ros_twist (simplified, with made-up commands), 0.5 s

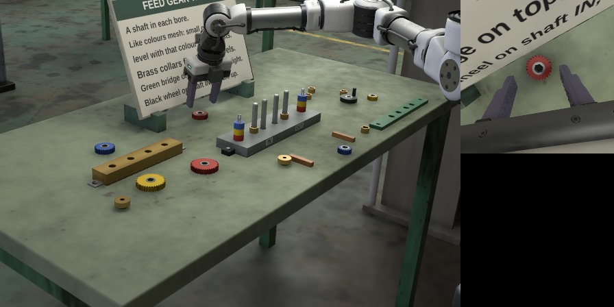R 892 31 872, 25 -6 -97, -26 -97 -1, 60. Base. Camera -115 1162 1411, 57 -71 -41, -77 -64 4

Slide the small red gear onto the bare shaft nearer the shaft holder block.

twist: {linear: {x: 0.014, y: -0.010, z: -0.064}, angular: {x: 0.00, y: 0.00, z: 0.02}}
gripper: {position: 0.060}
cmd_vel: {linear: {x: 0.000, y: 0.000}, angular: {z: 0.000}}
